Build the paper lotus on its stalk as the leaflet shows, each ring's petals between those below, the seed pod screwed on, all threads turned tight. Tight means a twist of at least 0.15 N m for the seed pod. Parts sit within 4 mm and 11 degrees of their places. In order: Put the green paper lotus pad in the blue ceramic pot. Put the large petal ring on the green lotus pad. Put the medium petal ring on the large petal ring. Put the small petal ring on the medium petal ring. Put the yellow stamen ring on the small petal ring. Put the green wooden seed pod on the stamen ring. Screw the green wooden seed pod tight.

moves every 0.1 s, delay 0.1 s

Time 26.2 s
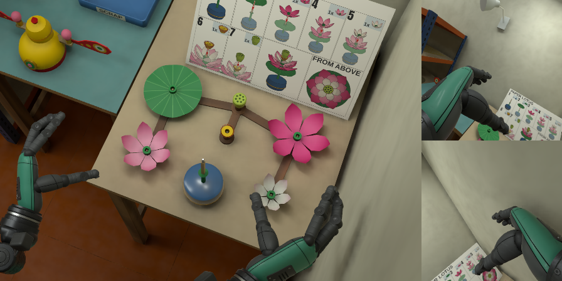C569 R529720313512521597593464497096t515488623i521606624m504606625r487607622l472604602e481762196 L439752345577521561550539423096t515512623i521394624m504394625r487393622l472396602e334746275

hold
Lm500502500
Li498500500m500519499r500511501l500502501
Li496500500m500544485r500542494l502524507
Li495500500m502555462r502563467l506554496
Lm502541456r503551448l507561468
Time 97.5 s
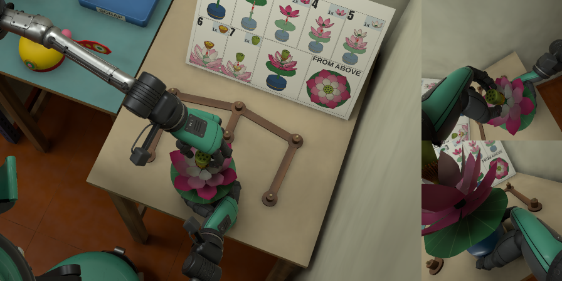C569 R495828349458553574588501548085t516496624i524596626m507596626r490543556l478542551e460785226 L495782351499600499401500516033t515477624i524429625m506429625r490460566l479461559e398727399

L501499499501447500500
L501499499501443500500
L502500499501440500500e561483482
L502500500501438501500e564482476
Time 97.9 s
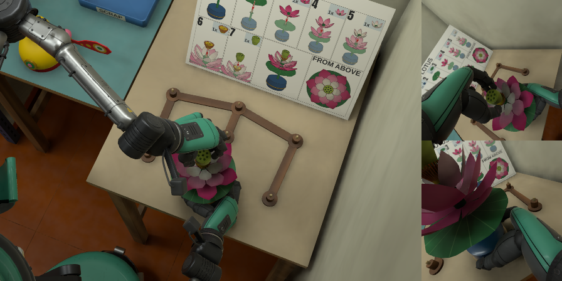C569 R495828349458553574588501548085t516496624i524596626m507596626r490543556l478542551e460786226 L495782351500600498423499436033t515477624i524429625m506429625r490460566l479461560e418721395

L501499500502439501500
L501498499501441502500e549490472
L500501499501447502500t500497500i500503500m500504500e540483471
L500499500501457502500t500496500i500504500m500505500e528479475
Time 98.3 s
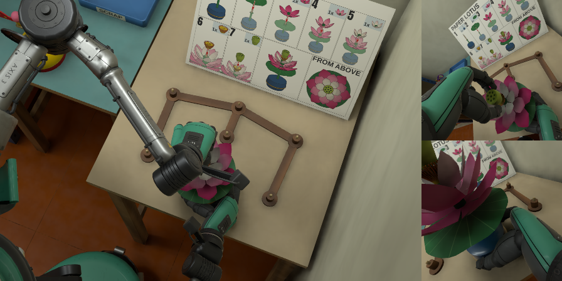C569 R495828349458553574588501548085t516496624i524596626m507596626r490543556l478542551e460786226 L496782351501600499488499401033t515477624i524429625m506429625r490460566l479461560e434718387

L500499500501473501500t500496500
L500499500500498501500t500496500i500499500m500499500e502493496
Rt499525501i499489501m499489499 L500500500500521501500t501493498i499503499m500505498r500500499e490493506
L499500500500540500500t502482495i499510498m500511496r500500497l500500498
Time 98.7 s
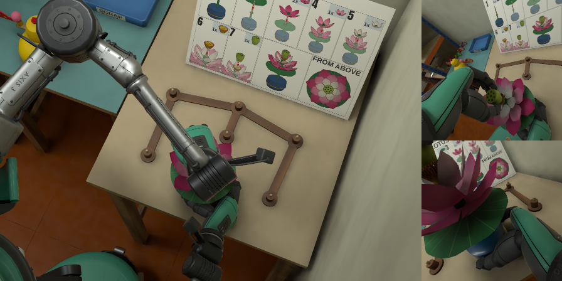C569 R495828349458553574588501548085t516496624i524595626m507595626r490543556l478542551e460786226 L496781351500600500526500404028t515474624i524431625m506431626r490460566l479461560e441712381

L499500500500552500500t502471490i498515496m499516494l501500497
L499500501500558500500t502471489i498515496m499516494r500500497
L499500501500560500500t501470489i498516496m499516494r500500497l501499497
L499500501500561499500t501472489i499515496m500515494r500500497
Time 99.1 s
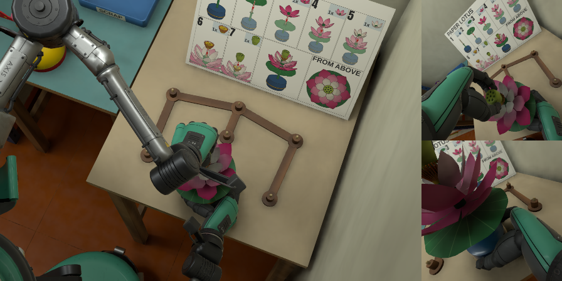C569 R495828349458553574588501548085t516496624i524596626m506595625r490543556l478542551e460786226 L496782351499600500460500408024t517472624i523433625m505433625r490460563l479461557e429712389

L499500501499560499500t500473490i499514496m500514495r500500497l500500498
L499500501499558499500t500476491i498512496m501513495r500499497l500500498
L499500501500555499500t499480493i498510497m501511496l500500498
L500500501500551499500t499482495i498508498m501510497r500499497l500499498
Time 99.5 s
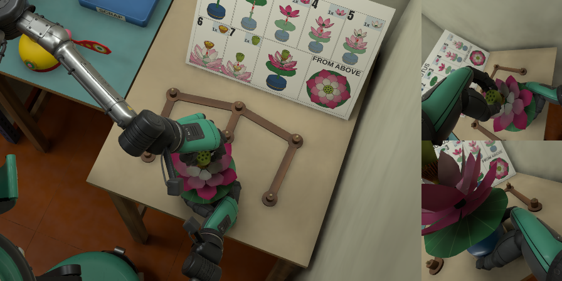C569 R495828349458553574588501548085t516496624i524596626m506595625r490543556l478542551e460786226 L495782351499600500402499479023t516472624i524434625m506433625r490459559l479460554e402724399

L500500501499547500500t499484495m500509497l500499498
L501500501499545500500t499485496i498507498r500499498
L501500502499545500500t500485496l500499499
L501500502499545500500r499499499l500499499
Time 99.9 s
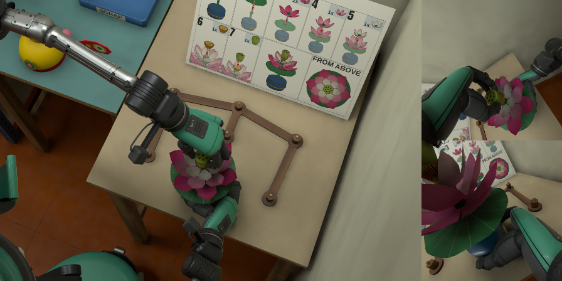C569 R495828349459553574588501548085t516496624i524596626m506595625r490543556l478542551e460786226 L495782351499600501407499537024t515472624i524434625m506433625r490459557l478459552e398726399

L501500502499548500500t500484495r499498499
L501500501499553500500
Rt498524501 L501500501499558500500t500482494i499509497m500510496r500499500
L501500500499560501500t500480494m500511496
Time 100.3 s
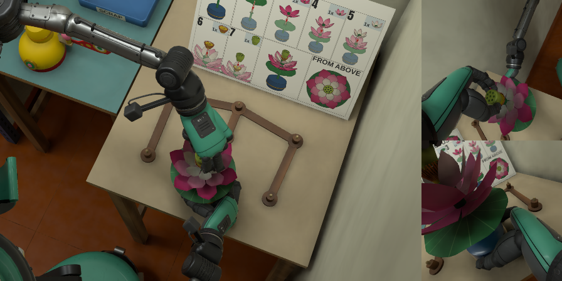C569 R495828349459553574588501548085t516496624i524596626m506596625r490543556l478542551e460786226 L495782352501600501461499592024t516472624i524433625m506433625r490457556l478458551e411724397

L502500500499561501500t500479493i498510497m500512495
L502500499499562501500t500478493i498510497m500513495
L501500499500561501500e551497475
L501500498500559501500i498511497e545492473
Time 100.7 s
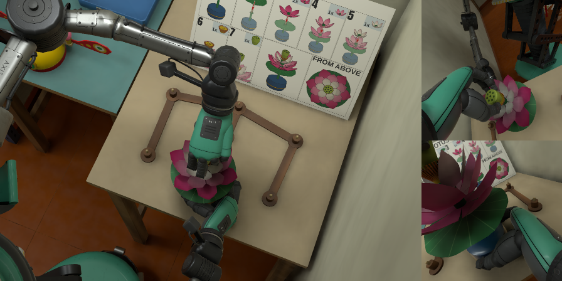C569 R495828349459553574588501548085t516496624i524596626m506596625r490543556l478542551e460786226 L496782352502600500536499593024t516472624i524434625m506433625r490457556l478458551e428723392

L501499498500552501500t500487497i499506499m500507498
L501499498500541501500t500499500i500501500m500501500
L500499499501528501500t500501500i500499500m500499500e515498488
L500500499501514501500t499501500i500498500m500498500
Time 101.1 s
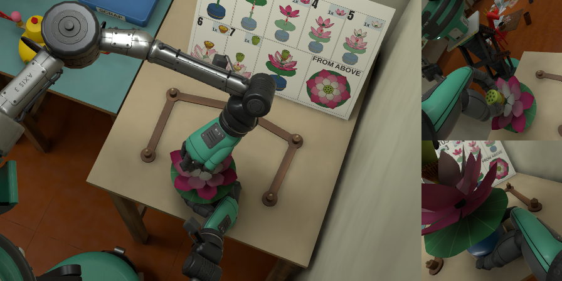C569 R496828349459553574588501548085t516496624i524596626m506595625r490543556l478542551e460786226 L496781351501600499591499541026t517474624i525433625m506433626r490457556l478458551e443721382

Lt499501500i500498500m500498500
Lt499502500i500498500m500497500
Rt497524501m501489500 Li500498500
L500499500500495500500i500499500
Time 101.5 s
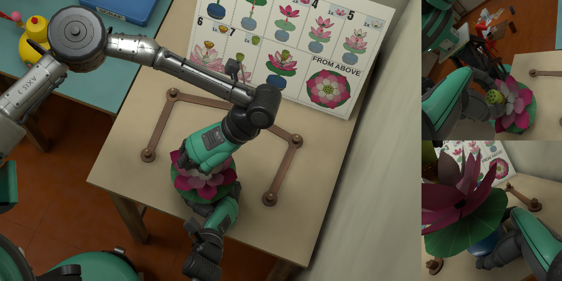C569 R496828349459553574588501548085t516496624i524596626m506596625r490543556l478542551e460786226 L496782351501600500594499535031t516476624i525431625m506430625r490457556l478458551e444721381

L500499501500484500500i499499500r500500503l500501501
L500500501500470500500t500501500r500502506l501502505e486499511
R500502500500499499500 L500500501499457500500r500501504l500501504
L499500501499447500500r500502505l500501503
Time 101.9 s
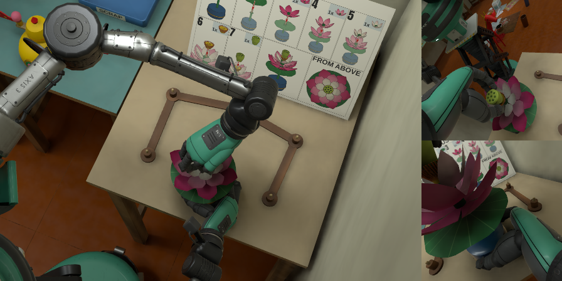C569 R496828349459553574588501548085t516496624i524596626m507596625r490543556l478542551e460786226 L496782351501600500584499554032t515477624i524429625m506429625r490457559l478460552e441721383

L499499501500441500500r500501504l501502503e455503526
L499499501500439500500r500502503
R499502499500500500500 L499499500499439500500r500500502l501501502
L500500500499440500500r500500502l500500501e446506518
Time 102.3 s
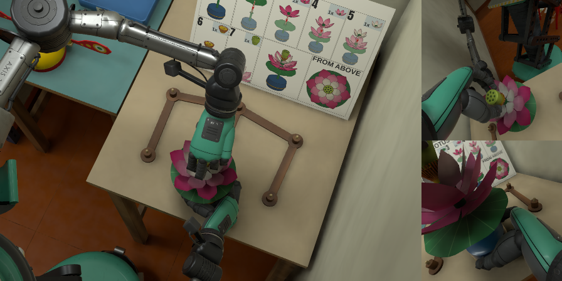C569 R496828349459553574587501549085t516496624i524596626m507595625r490543556l478542551e461786226 L496782352500600501509499600033t515477624i524429625m506429625r490460564l479462557e419723395

L500500500500442499500
L500499499500444499500l500499501
L499499499499449499500
L500499499499453499500l500499501
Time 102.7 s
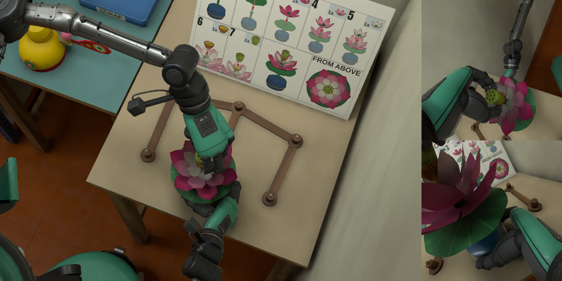C569 R496828349459553574588501548085t516496624i524596626m507596625r490543556l478542551e461786226 L496782352499600500434499575033t515477624i524429625m506429625r490460566l479462558e402726399

L500499499500454499500
L500499499501455499500
L500499499501455500500
L501500500501451500500
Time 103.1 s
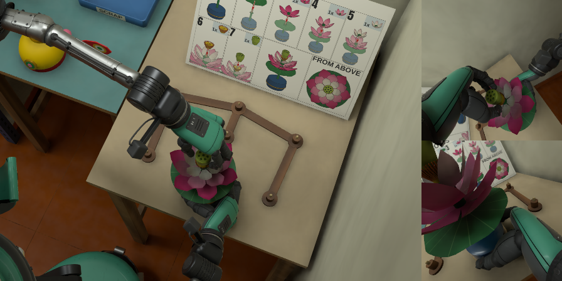C569 R496828349459553574588501548085t516496624i524596626m507596626r490543556l478542551e461786226 L495782351499600499404500527033t515477624i524429625m506429625r490460566l478461559e397727399

Rt495524500 L501500500501447500500
L501499499501444500500e546484494
L501499499501441500500
L502499500501439501500e563479479
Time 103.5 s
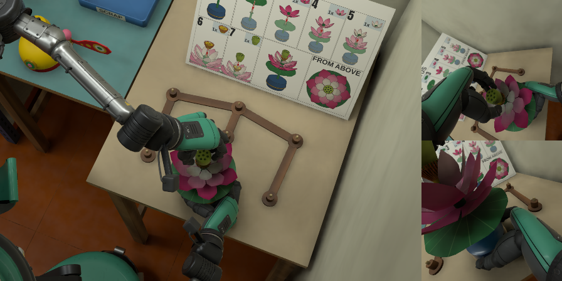C569 R496828349459553574588501548085t516496624i524596626m507596625r490543556l478542551e460785226 L495782351500600498415499447033t515477624i524429625m506429625r490460566l478461559e414722396

L501501499501438501500e563481473
L501499500502440501500
L501500499502442502500t500499500m500501500e547486470
L501499499501450502500t500495500i500505500m500505500e536485473
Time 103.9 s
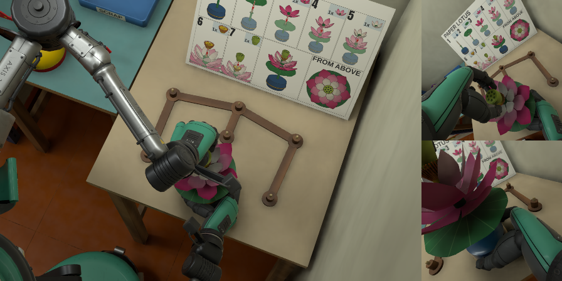C569 R496828349459552574588501548085t516496624i524596626m507596625r490543556l478542551e460786226 L496782351501600499486499401033t515477624i524429625m506429625r490460566l478461559e436716386

L500499500501461502500e524484478
L499499500500483502500t500495500i500505500m500505500
L500500500500508501500t500494498i499503499m500503498e498492499
L500500500500530500500t502482494i499508497m500508496r500500497l501500498
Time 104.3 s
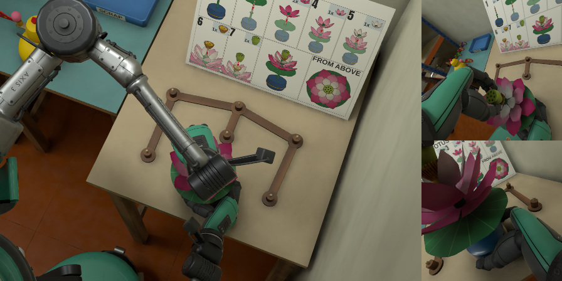C569 R496828349459552574588501548085t516496624i525596626m507596625r490543556l478542551e461786226 L496782351500600500527500404026t515474625i524432626m506432626r490460566l478461559e441711381

L499500500500546500500t502473490i498513495m500512494
L499500500500555500500t501482495i499509498m500508497r500500497l501499497
L500499500500559499500t502478493i498511497m500510496r500500497
L500499501499560499500t502474491i498513497m500512496r500500497l501500498
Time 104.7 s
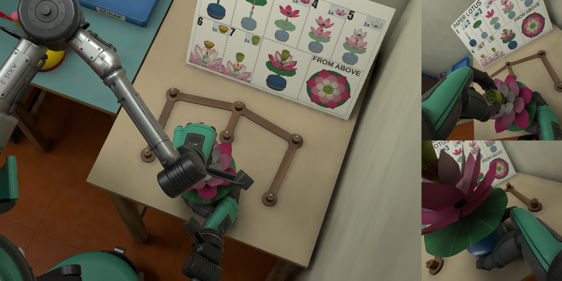C569 R496828349458553574588501548085t516497624i524596626m507596626r490543556l478542551e461786226 L496782351499600500472500404023t516472624i524433625m506433625r490460563l479461557e432712387

L499499500499561499500t502472489i498514496m500513495r500500497l500500498
L499499500500559499500t502473490r500500497l500500498
L500499501500556499500t502475491i498513496m499512496l500500498
L500499501499553499500t502478492i498512496m499511496r500499497l500499498
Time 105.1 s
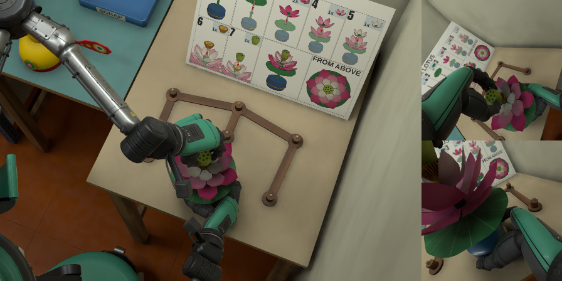C569 R496828349458553574587501548085t515497624i524596626m507596626r490543556l478542551e461786226 L495782351499600500409499458023t516471624i524433625m506433625r490460560l479460554e409721397

L500500501499550499500t501480493i498511497m500510496l500499498
Rt497524501i499488501 L501499501499547499500t501481494i499510497m500509497
L501499501499545500500t501482494m500508497r500499499l500499499
L501500501499545500500
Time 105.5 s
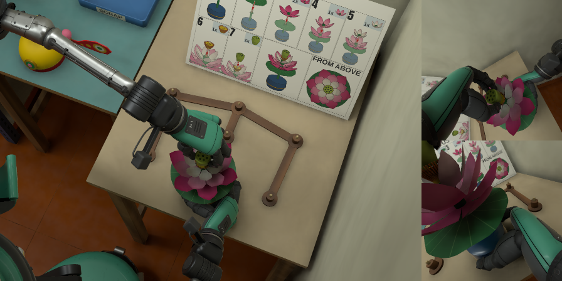C569 R496828349458553574587501548085t515497624i525596626m507596626r490543556l478542551e461786226 L495782351500600501407499536023t516472624i524433625m506433625r490459557l478459552e398726399

L501499501499546500500t501483495i498509498
L501499501499550500500r499499499
L501499501499555500500t501481494i498510497m500509497
L501499500499559500500
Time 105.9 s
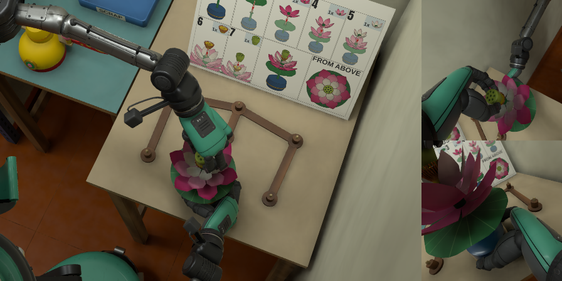C569 R496828349458553574587501549085t515497624i525596626m507596626r490543556l478542551e461786226 L496782352500600500442499582024t516472624i524432625m505433625r490458557l478458551e405725398

L501499500500561500500
L501499499500561500500
L500499499500561500500e552496477
Rt498524501 L500499499500560500500e548493474
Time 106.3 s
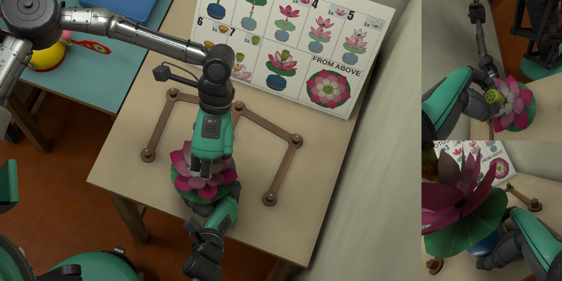C569 R496828349458553574587501549085t515496624i525595626m507596626r490543556l478542551e461786226 L496782352501600500523500597023t516471624i523433625m505433625r490458556l478458551e425723393

L500499499501557500500t500483495m501508497
L500499500501548501500t500493498i500504499m500503499e530493478
L500499500501536501500t500501500i500499500m499500500
L500499500501513501500m499499500
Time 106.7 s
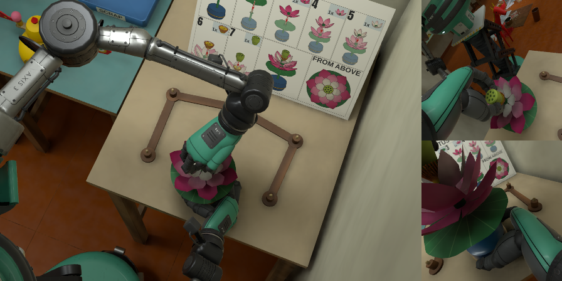C569 R496828349458553574587501549085t516496624i525595626m507596626r490543556l478542551e461786226 L496782351501600499588500547025t516473624i524433625m506433625r490458556l478458551e443720382

L499499501501488500500t500501500i500498500m500498500
L499499501501466500500t500501500i500498500m500497500
L499500501501452500500t500502500i500497500e472501520
L499500501500444500500i500498500m500498500
